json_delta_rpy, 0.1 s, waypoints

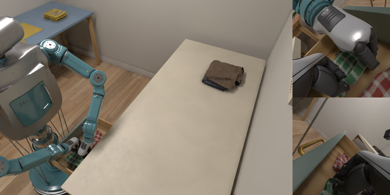R 302 39 685, 0 21 -98, 0 98 21, 1, tips 15 33 124, 23 48 125, 6 50 126. L 388 40 684, -1 21 -98, 0 98 21, 0, tips 16 -37 124, 22 -51 125, 4 -47 125. Base. Camera 1037 -358 1852, -36 61 -71, 86 51 0

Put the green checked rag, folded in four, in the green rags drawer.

{"right": {"position": {"x": -0.1, "y": 0.1, "z": -0.5}, "rotation": {"roll": -0.3, "pitch": 0.2, "yaw": 0.0}, "grip": 0.04, "thumb": {"thumb_x": 0.8, "thumb_y": -1.5, "thumb_z": -0.9}, "index": {"index_x": -1.4, "index_y": 14.0, "index_z": 0.8}, "middle": {"middle_x": -1.2, "middle_y": 12.6, "middle_z": -0.4}}, "left": {"position": {"x": 0.2, "y": -0.2, "z": 0.2}, "grip": 0.05, "thumb": {"thumb_x": -0.5, "thumb_y": 4.5, "thumb_z": -0.9}, "index": {"index_x": -0.5, "index_y": -12.8, "index_z": 0.3}, "middle": {"middle_x": 0.2, "middle_y": -15.4, "middle_z": 1.4}}, "base": {"forward": 0.0, "left": 0.3, "turn_left": 0.0}}
